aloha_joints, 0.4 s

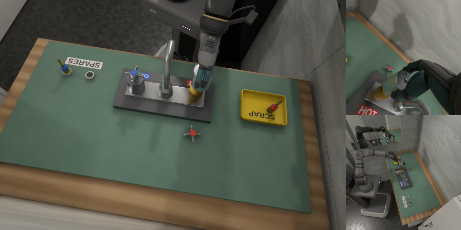R joints 74 -42 96 104 46 38 -4, 440 301 173, 0 1 -100, 97 23 0, 46, tips 13 10 104, 20 69 105, 6 69 105. Torso joints 481. Base. Camera 752 372 616, -35 -16 -92, -53 85 5
[1.291, -0.728, 1.683, 1.815, 0.801, 0.670, -0.062, 0.58, 0.013, 0.010, 0.104, 0.020, 0.069, 0.105, 0.006, 0.069, 0.105, 0.481, 0.000, 0.000, 0.000]

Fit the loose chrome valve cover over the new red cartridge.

[1.273, -0.731, 1.666, 1.837, 0.793, 0.665, -0.055, 0.39, 0.013, 0.024, 0.102, 0.020, 0.063, 0.105, 0.005, 0.061, 0.104, 0.481, 0.000, 0.000, 0.000]
